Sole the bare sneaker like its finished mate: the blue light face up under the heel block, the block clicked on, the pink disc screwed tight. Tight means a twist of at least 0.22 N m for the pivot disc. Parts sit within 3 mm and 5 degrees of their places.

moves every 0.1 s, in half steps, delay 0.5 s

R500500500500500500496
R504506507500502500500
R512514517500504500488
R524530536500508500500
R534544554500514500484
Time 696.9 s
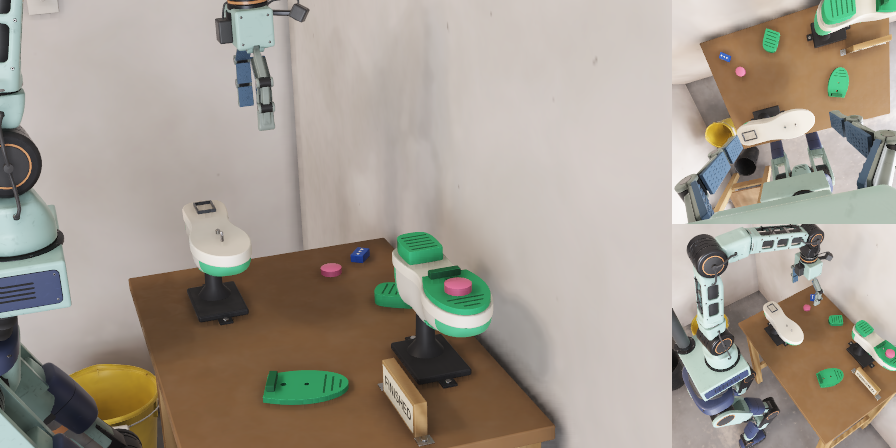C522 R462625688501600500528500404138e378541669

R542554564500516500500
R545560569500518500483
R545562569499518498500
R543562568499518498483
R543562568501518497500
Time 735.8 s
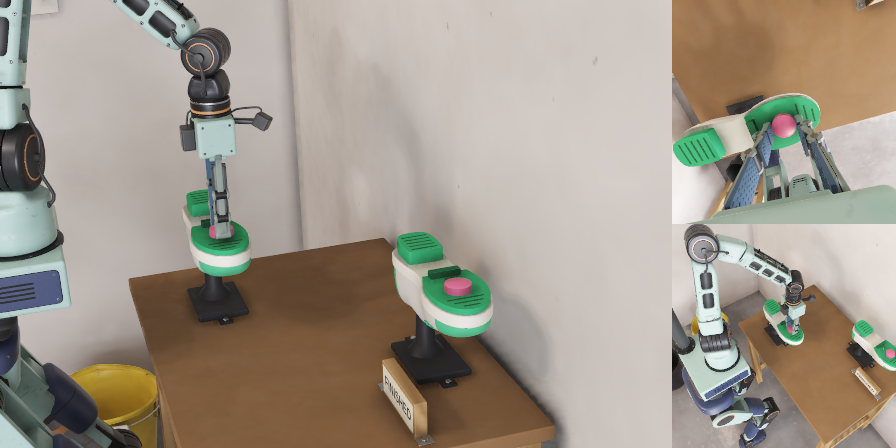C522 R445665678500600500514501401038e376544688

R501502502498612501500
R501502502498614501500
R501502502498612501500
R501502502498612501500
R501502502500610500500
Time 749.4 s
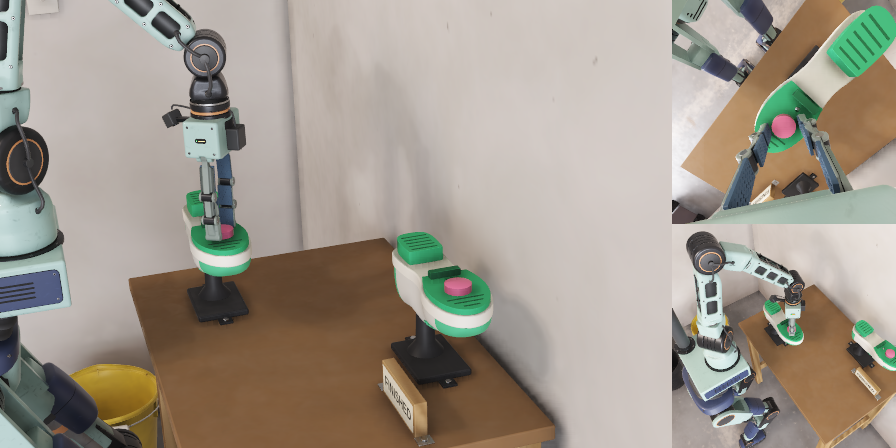C522 R445666678500600500517500598048e377541672

hold
hold
hold
hold
R500500500500502500500
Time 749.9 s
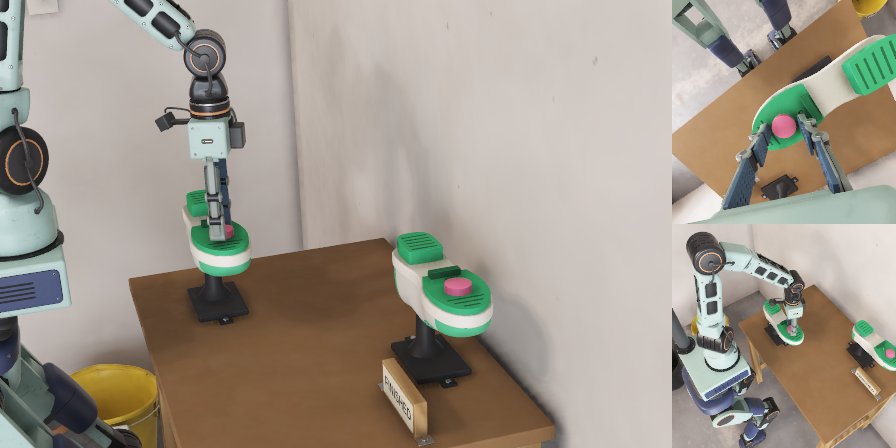C522 R445666679500600500507500600044e377541672

R500500500500536500500e501502510
R500500500500582500500
R500500500500606500500
R500500500500610500500
R500500500500610500500
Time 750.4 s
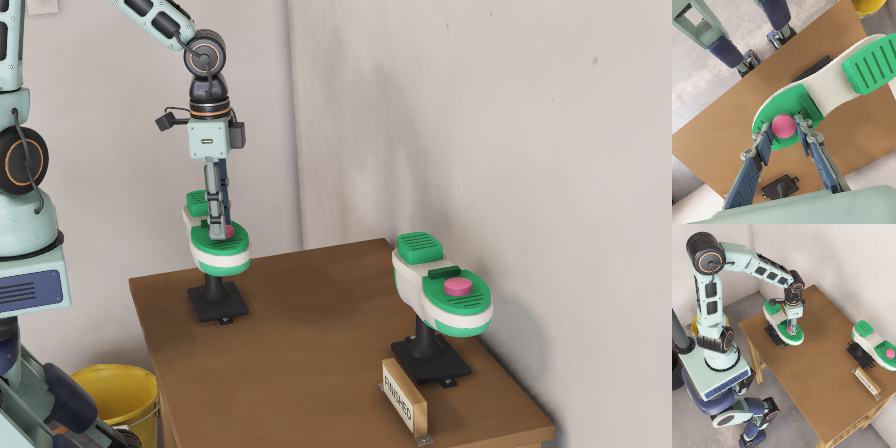C522 R445666678500600500507500600038e377541672

R500500500500612500500
R500500500500610500500e499502515
R500500500500610500500
R500500500498612501500
R500500500498612501500
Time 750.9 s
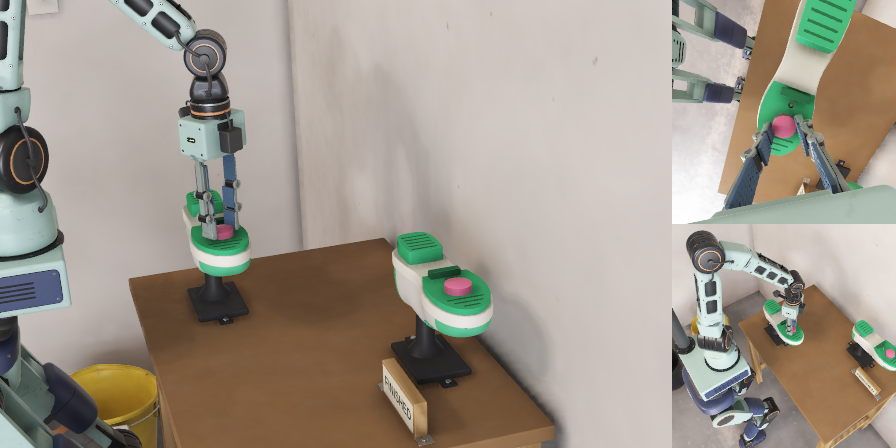C522 R446666678500600500578500563038e377541674

R500500500498612501500e497504522
R500500500499612498500e495504531
R500500500497610499500
R500500500498610501500
R500500500498610501500e493516557
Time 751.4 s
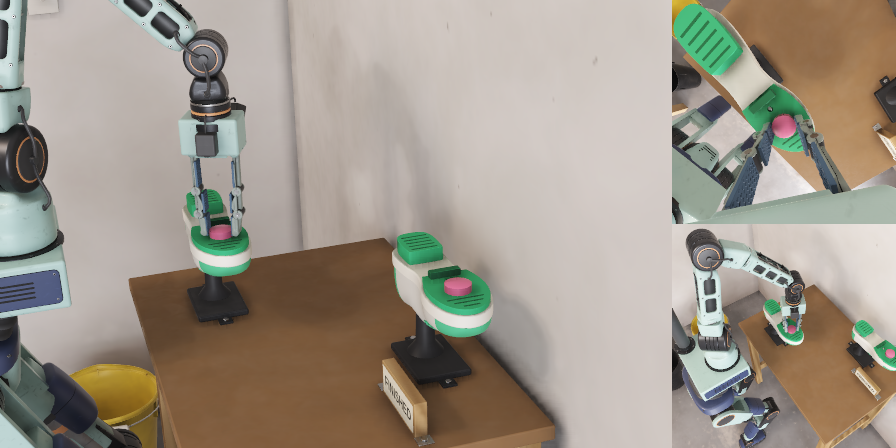C522 R446666678500600500593500464038e377541678

R500498500498610501500
R501498502498610501500
R501498502498612501500e499532589
R501498502498610501500
R501498502498608501500
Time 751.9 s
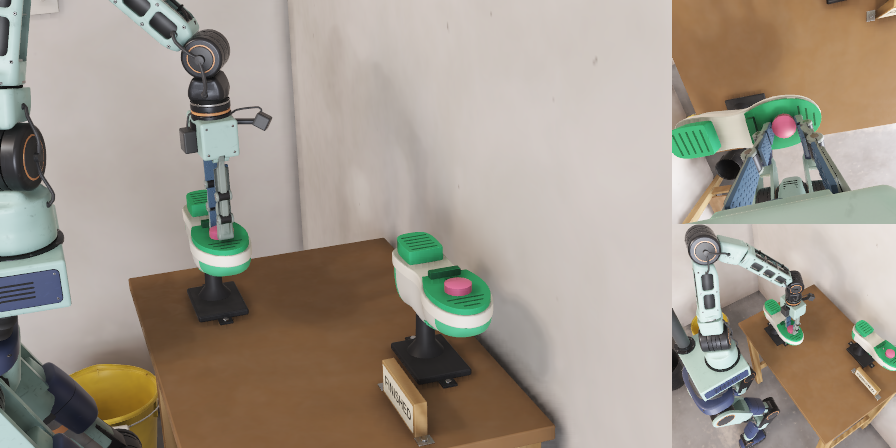C522 R446666678500600501516501401038e376544688

R501498502498610501500
R501498502498610501500
R501498502498612501500
R501496502499612503500e515564573
R501496504499610503500
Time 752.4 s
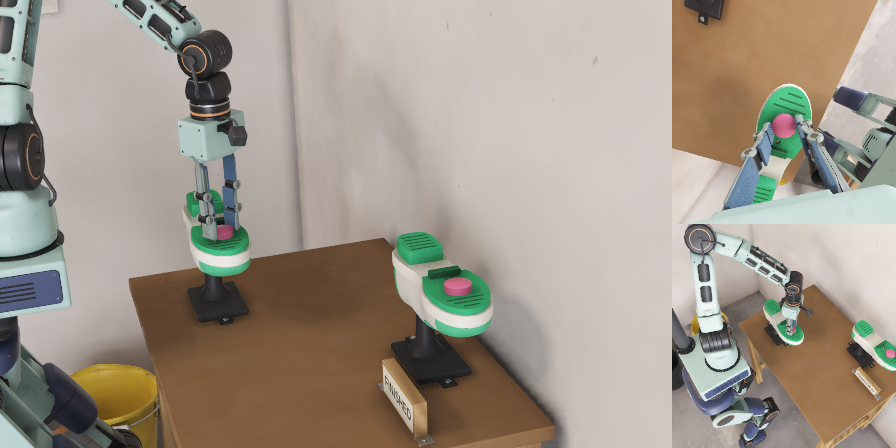C522 R446666678500600501429501429038e376550705

R501496504501608502500
R501496504500610500500
R501496504500612500500
R501496504500612500500
R501496504500608500500e522560535
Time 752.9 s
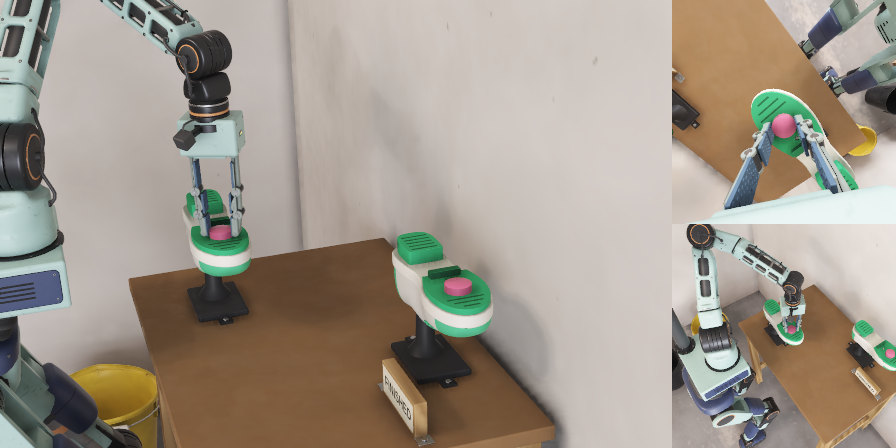C522 R445666678501600500407501536038e379568729

R503496503500574500500
R503496503502530499500
hold
hold
R501496504502498499510
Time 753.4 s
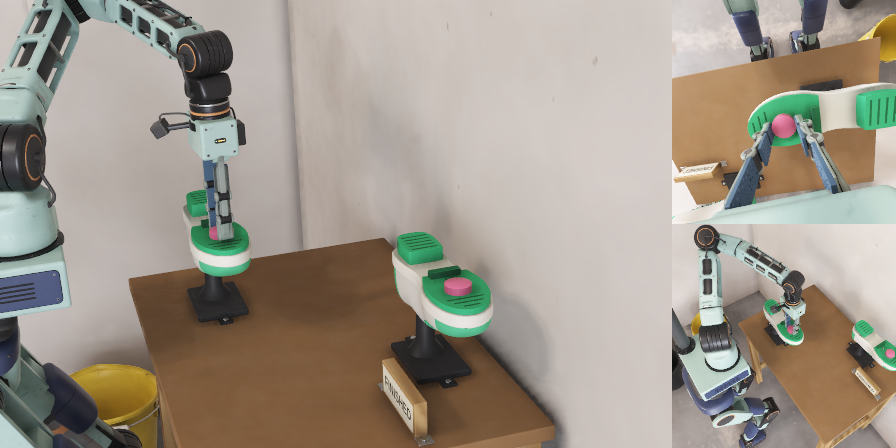C522 R445666678500600500474500596038e382581738

hold
hold
hold
R499500498500482500500
R499500498500442500500
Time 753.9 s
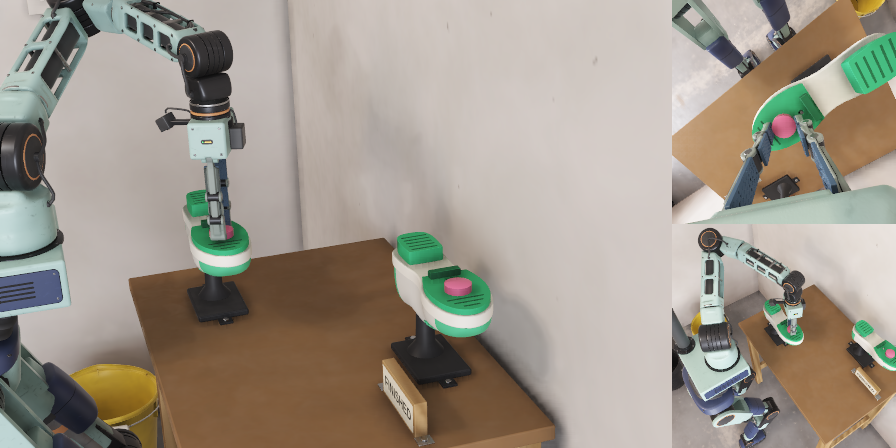C522 R445667678500600500508500600038e385586741

R499500498500406500500
R499500498500392500500e483448466
R498500501498392501500
R498500501498394501500
R500500500500394500500
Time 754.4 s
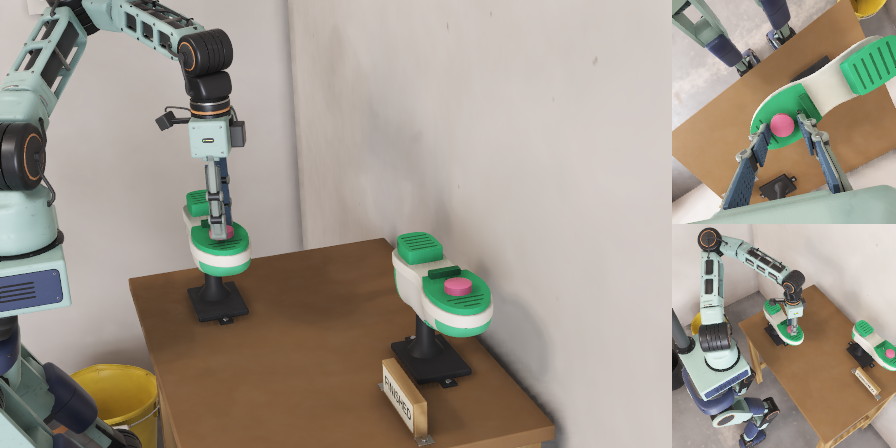C522 R446666679500600500496500600048e383583739

R501500497500392500500
R500500500500392500500
R500500500500394500500e490448442
R500500500500394500500
R500500500500394500500
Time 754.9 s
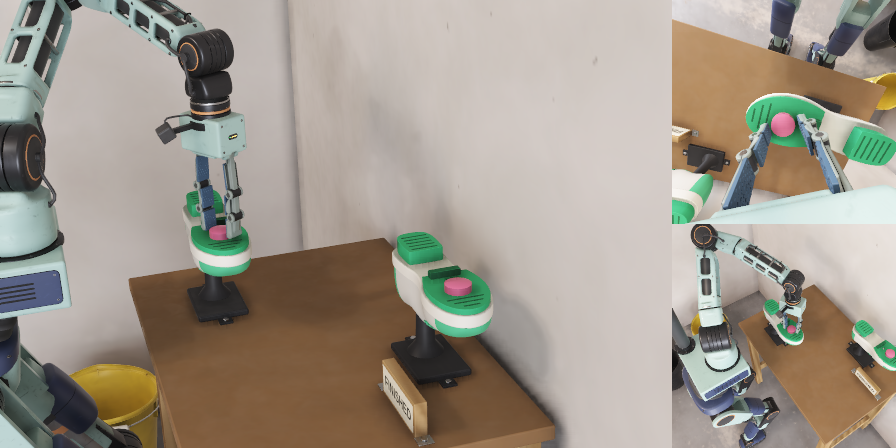C522 R445666679500600500414500551048e379567728

R497500499500394500500
R499500498500392500500
R500500500500394500500e500468427
R500500500500392500500
R500500500500394500500
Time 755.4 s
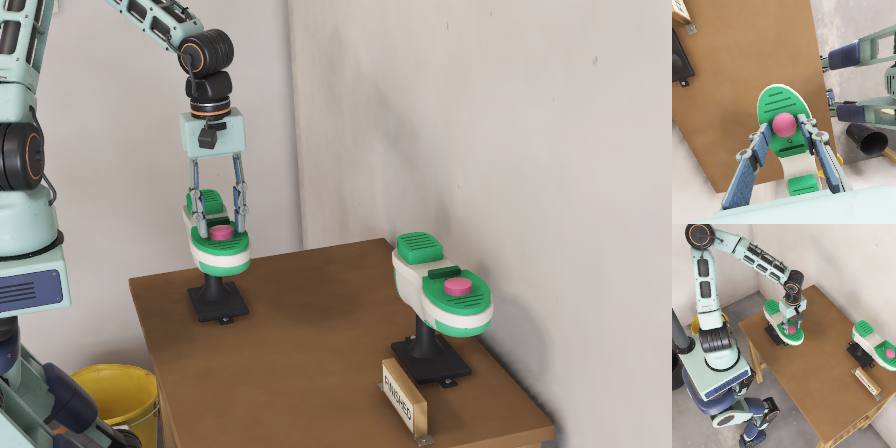C522 R446666679500600500411500454048e376553711

R500500500501394502500
R500500500501394502500e504488448
R500500500500392500500
R500500500500394500500
R500500500500394500500
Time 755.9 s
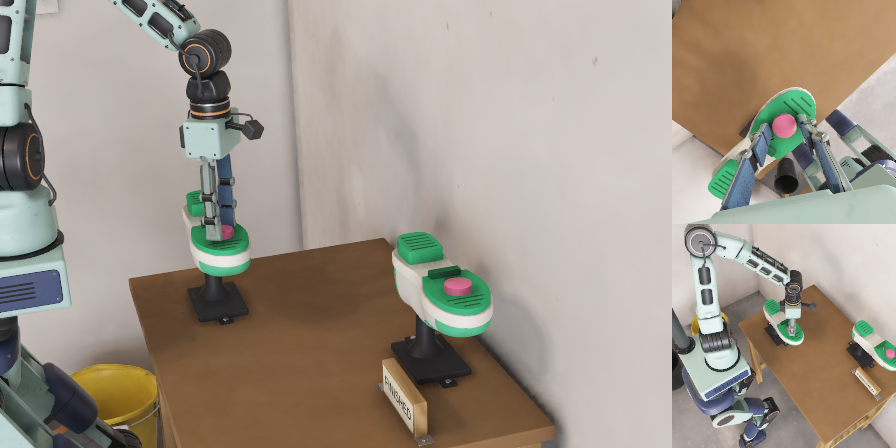C522 R445666679500600500493500400048e375544689

R500500500500392500500e501496485
R499500498500392500500
R500500500501392502500
R500500500501394502500
R500500500502394499500
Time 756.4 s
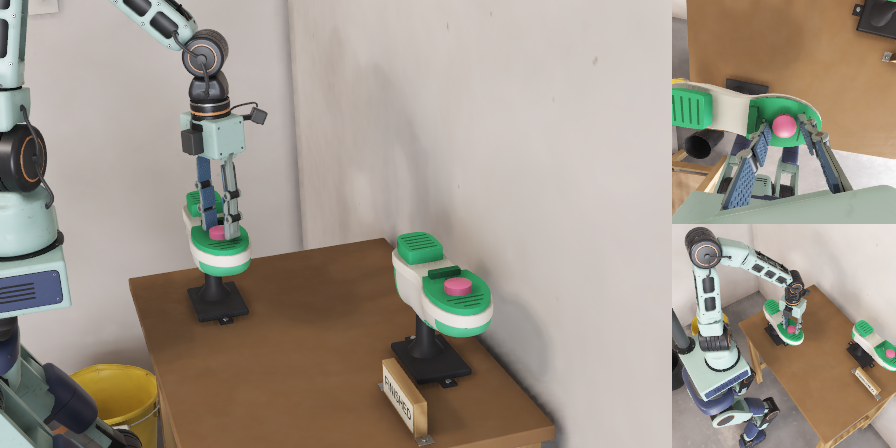C522 R446666678500600500580500441048e376542677

R500500500502392499500
R500500500500392500500
R500500500500392500500
R500500500500402500500
R500500500500422500500
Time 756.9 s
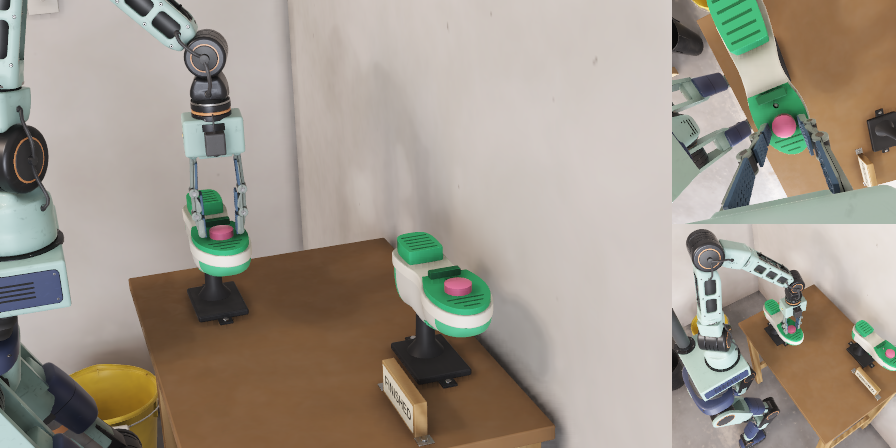C522 R446666679500600500593500537048e377541674

R500500500500448500500
R500500500500476500500
hold
R500500500500500500500
R500500500500500500480
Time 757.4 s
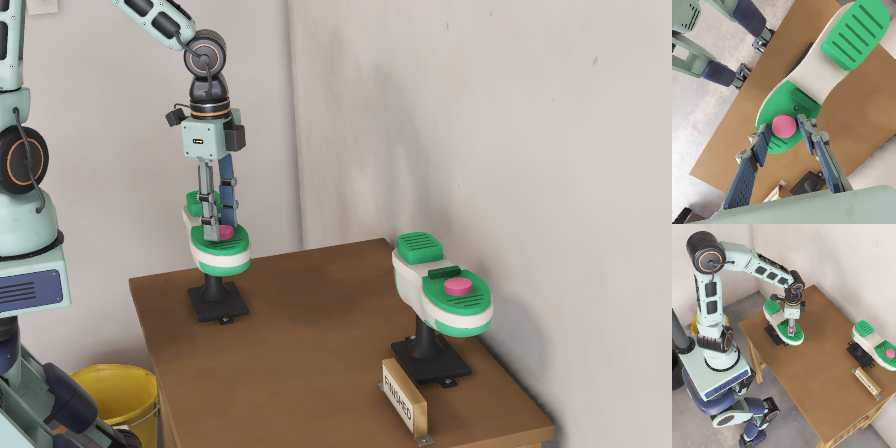C522 R445666678500600500523500597048e377541672

hold
hold
hold
hold
hold
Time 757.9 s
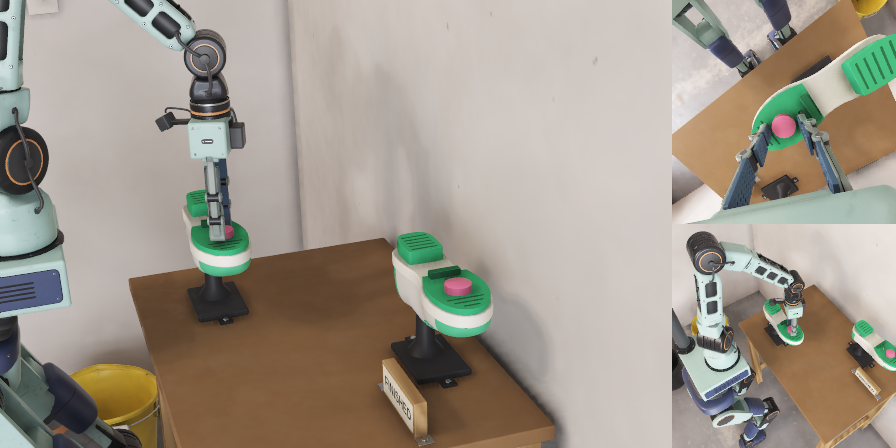C522 R445666679500600500506500600048e377541672

R500500500500518500500
R500500500500558500500
R500500500500592500500e499502511
R500500500500606500500
R500500500500608500500
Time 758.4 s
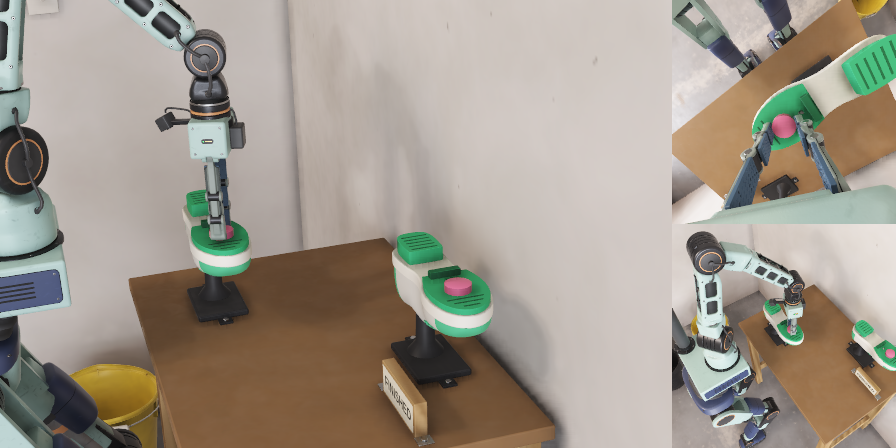C522 R445666678500600500506500600038e377541672

R500500500500608500500
R500500500500608500500
R500500500500608500500e498502513
R500500500498608501500
R500500500498608501500
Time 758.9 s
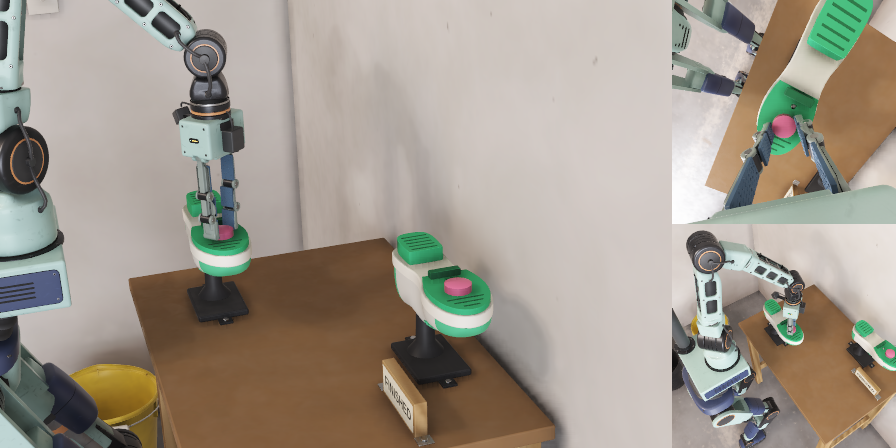C522 R445666678500600500561500579038e377541674

R500500500500608500500
R500500500499606498500e496502520
R500498500497608499500
R500498500498608501500
R500498500498606501500e494508542
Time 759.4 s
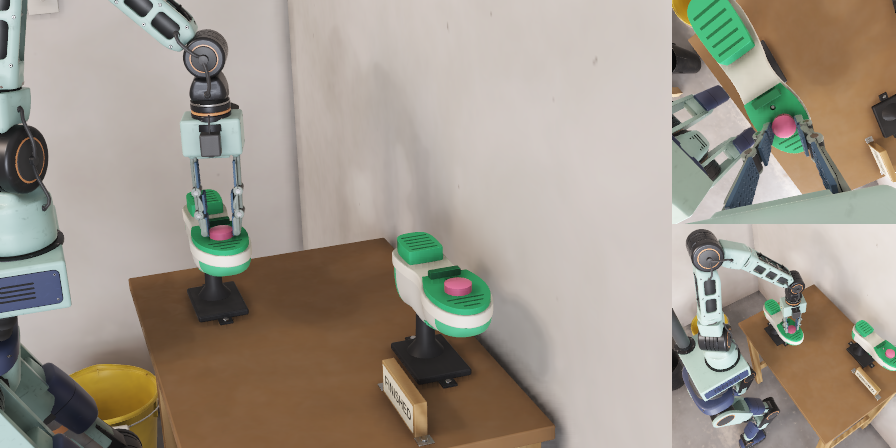C522 R446666679500600500598500480038e377541677

R500498500497608499500
R500498500497608499500e494518567
R500498500498608501500
R501498502498606501500
R501498502498608501500
